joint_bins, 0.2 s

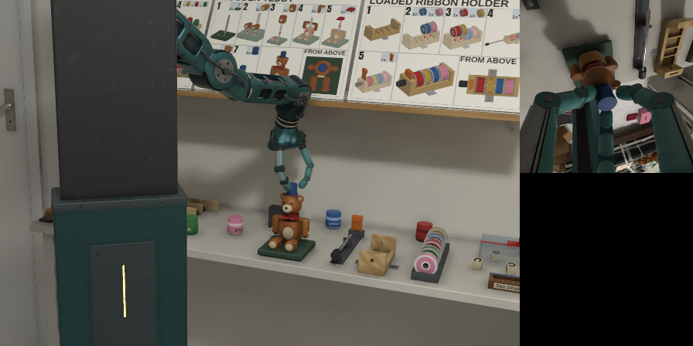R joints 67 44 39 23 -80 96, 286 -474 176, -28 -7 -96, -93 -24 29, 32, tips 0 -24 152, 21 12 152, -21 12 153. Torso joints 832. Base. Camera -1352 99 641, 93 -28 -24, -28 -96 2

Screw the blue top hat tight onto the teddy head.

128 128 128 126 104 70 57 128 128 128 128 128 128 128 128 128 128 128 128 128
